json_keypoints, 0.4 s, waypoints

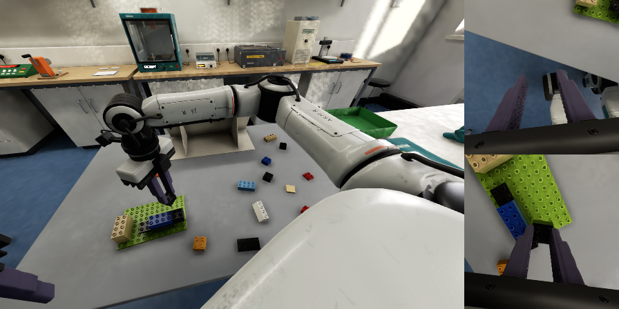R 463 -68 100, 0 0 -100, 56 -83 0, 25. L 361 189 152, 0 0 -100, 0 -100 0, 45. Base. Head -39 41. Camera 135 -53 491, 59 -47 -66, -63 -78 0
{"right": {"points": [462.5, -68.2, 220.2, 450.3, -49.6, 100.2, 475.3, -86.8, 100.3]}, "left": {"points": [360.7, 189.0, 272.0, 360.7, 156.2, 152.2, 360.7, 221.0, 151.9]}, "base": [0.0, 0.0, 0.000], "head": [-0.679, 0.720]}

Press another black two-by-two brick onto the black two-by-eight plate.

{"right": {"points": [453.9, 6.8, 230.4, 445.7, 11.6, 110.3, 463.7, 2.8, 110.4]}, "left": {"points": [360.8, 189.3, 271.9, 360.8, 156.3, 152.0, 360.8, 221.2, 151.7]}, "base": [0.1, 0.1, 0.000]}
